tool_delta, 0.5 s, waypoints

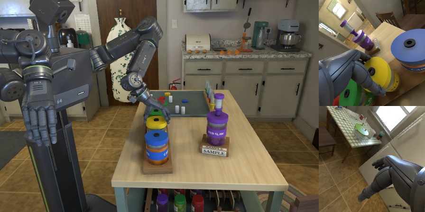R -258 262 484, 0 100 0, 33 0 -95, 81, tips 13 -10 103, 18 89 104, 3 90 105, -11 90 102, -24 88 86. L -21 452 888, 0 100 0, -100 0 -2, 81, tips 12 11 102, 19 -87 105, 3 -85 105, -10 -82 102, -23 -79 90. Base. Camera 1447, -1 39 92, 100 2 0

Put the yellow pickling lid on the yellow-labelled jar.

R500500500500499499500 L501502503499500557489t498485503i499512503m500507500r501504501l500499499 B500500500
